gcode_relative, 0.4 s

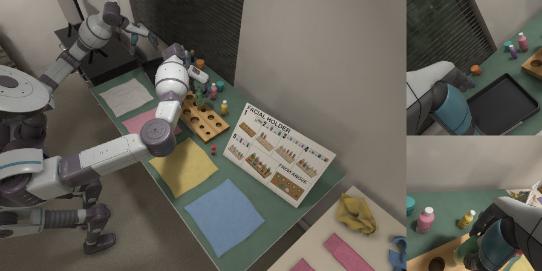R 887 81 164, 0 0 -100, 77 -64 -1, 35, tips 22 28 153, 30 83 154, 5 84 154. L 710 459 242, 0 0 -100, -100 0 0, 119, tips 22 14 152, 30 -130 154, 6 -130 154. Base. Camera 506 -806 1054, 25 55 -80, 91 -42 -1

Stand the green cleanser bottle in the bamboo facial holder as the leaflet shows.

T1 G91 G1 X-5.9 Y67.9 Z-0.6 A0.3 B-0.1 C-15.3 S20.0
T1 M100 (thumb) 1.1 0.4 -0.1
